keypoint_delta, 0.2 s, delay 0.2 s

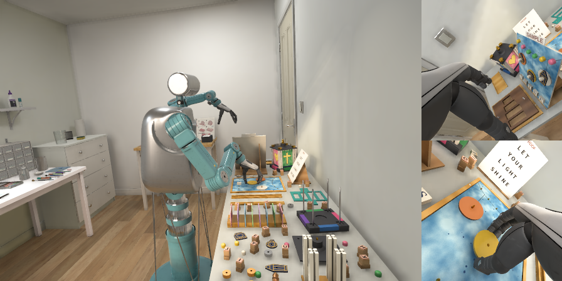R 200 486 1353, 0 100 0, 99 0 -14, 51, tips 15 12 124, 21 78 125, 4 78 125. L 101 173 1736, 0 100 0, -99 0 11, 96, tips 15 12 123, 21 -106 124, 4 -106 125. Base. Camera 507, -1 17 99, 100 8 0

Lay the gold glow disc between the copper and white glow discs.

R500493500494501501506501499t500496500i500504500m500504500 L500500500
